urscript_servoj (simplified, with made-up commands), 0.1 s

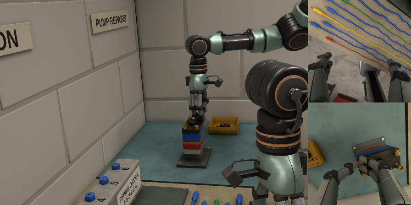R joints 7 36 83 36 -91 -54, 446 -471 140, 0 0 -100, 64 76 0, 1, tips 0 -12 145, 12 6 146, -12 6 146. L joints 24 0 77 0 -101 90, 545 236 163, 0 0 -100, 0 -100 0, 126, tips 0 75 145, 12 -74 147, -12 -74 147. Torso joints 897. Base. Camera 789 687 521, -15 -95 -26, -98 18 -8
right: servoj([0.1193, 0.6370, 1.4465, 0.6311, -1.5903, -0.9437])
right: rq_move(253)
right: set_thumb([0.000, -0.012, 0.145])
right: set_index([0.012, 0.006, 0.146])
right: set_middle([-0.012, 0.006, 0.146])
left: servoj([0.4181, -0.0011, 1.3493, -0.0025, -1.7670, 1.5708])
left: rq_move(0)
left: set_thumb([0.000, 0.075, 0.145])
left: set_index([0.012, -0.074, 0.147])
left: set_middle([-0.012, -0.074, 0.147])
set_torso([0.897])
set_base([0.000, 0.000, 0.0000])

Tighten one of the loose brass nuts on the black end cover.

right: servoj([0.1202, 0.6361, 1.4476, 0.6324, -1.5929, -0.4470])
right: rq_move(255)
right: set_thumb([0.000, -0.002, 0.141])
right: set_index([0.012, -0.001, 0.144])
right: set_middle([-0.012, 0.001, 0.143])
left: servoj([0.4183, -0.0003, 1.3484, -0.0015, -1.7664, 1.5707])
